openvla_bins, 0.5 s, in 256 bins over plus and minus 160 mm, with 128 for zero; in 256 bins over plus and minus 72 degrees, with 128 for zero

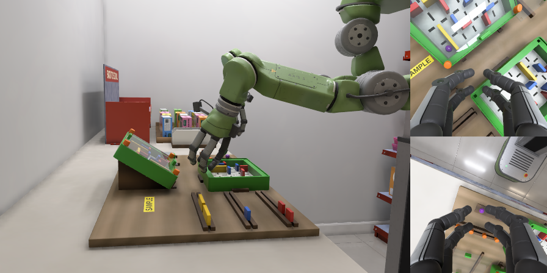R 97 -17 1229, -2 99 14, 54 13 -83, 23, tips 18 -20 147, 18 19 146, -18 19 147, -18 -19 147. L -5 68 864, -37 86 36, 54 -11 83, 15, tips 18 16 147, 18 -15 147, -18 -16 147, -18 15 147. Base. Camera 277, 2 -99 -15

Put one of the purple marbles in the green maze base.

128 138 96 129 75 120 47 128 128 128 128 128 128 128 128 128 128 128 128 125 140 48 127 191 137 30 128 128 128 128 128 128 128 128 128 128 128 128 128 128 128
